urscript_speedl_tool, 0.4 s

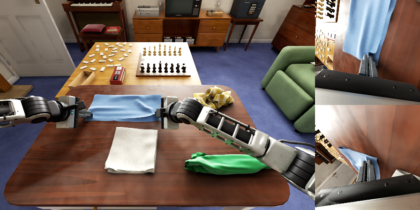R 3 453 388, -42 71 56, 1 62 -79, 2. L -294 456 393, 21 77 60, 0 61 -79, 2. Base. Head 0 46. Camera 1277, 0 72 70, 100 0 0

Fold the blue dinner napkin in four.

speedl(in_tool([0.001, 0.002, -0.004, 0.00, 0.00, 0.00]), a=5) # right
rq_move(246) # right
speedl(in_tool([-0.002, 0.004, -0.003, 0.00, 0.00, 0.00]), a=5) # left
rq_move(246) # left
set_base([0.000, 0.000, 0.000])
set_head([0.00, 0.00])
